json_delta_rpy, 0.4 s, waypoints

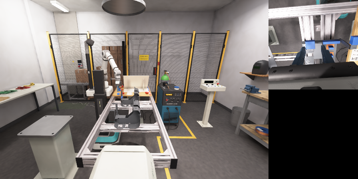R -309 -295 203, -1 0 -100, 100 2 -1, 44. Base. Camera -1690 -531 638, 96 2 -30, 2 -100 0

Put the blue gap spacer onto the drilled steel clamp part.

{"arm": {"position": {"x": 67.9, "y": 6.9, "z": 13.8}, "rotation": {"roll": -0.2, "pitch": -0.4, "yaw": 4.9}, "grip": 0.70}, "base": {"forward": 0.1, "left": 0.0, "turn_left": 0.0}}
